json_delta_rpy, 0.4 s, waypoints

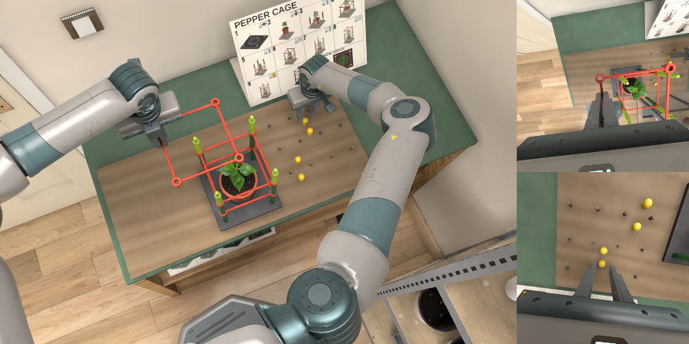R 557 -596 74, -1 1 -100, 17 98 1, 32. L 571 -168 405, 0 1 -100, -17 -99 -1, 5. Base. Camera 114 -140 1428, 26 -16 -95, -54 -84 0

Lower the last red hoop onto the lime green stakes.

{"right": {"position": {"x": -0.6, "y": -0.6, "z": -7.8}, "rotation": {"roll": -0.4, "pitch": -0.4, "yaw": 0.1}}, "left": {"position": {"x": -48.3, "y": -66.9, "z": -30.9}, "rotation": {"roll": -0.5, "pitch": -0.1, "yaw": -0.1}, "grip": 0.00}}
